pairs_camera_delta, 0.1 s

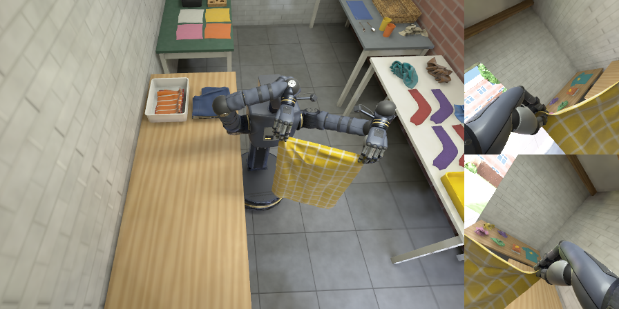R 225 -72 1076, -12 87 49, -21 46 -86, 0, tips 14 45 124, 23 52 126, 4 53 127, -13 47 122, -28 49 109. L 530 19 1018, -20 85 49, 36 -41 84, 0, tips 14 -44 123, 22 -54 126, 4 -55 125, -13 -48 122, -28 -51 109. Base. Camera 1423, -1 -53 -85

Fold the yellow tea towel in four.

R: position x=-3 y=-7 z=+1 rotation rx=-0.3 ry=+0.2 rz=-0.1 thumb thumb_x=+3 thumb_y=+14 thumb_z=-5 index index_x=-3 index_y=-12 index_z=-4 middle middle_x=+1 middle_y=-7 middle_z=-4 ring ring_x=+0 ring_y=+1 ring_z=+0 little little_x=+0 little_y=+1 little_z=+0 | L: position x=-4 y=-7 z=+1 rotation rx=-0.3 ry=+0.2 rz=-0.1 thumb thumb_x=+2 thumb_y=-11 thumb_z=-4 index index_x=-2 index_y=+8 index_z=-3 middle middle_x=+0 middle_y=+2 middle_z=-1 ring ring_x=+0 ring_y=+0 ring_z=+0 | base forward=-34 left=+1 turn_left=-2.3
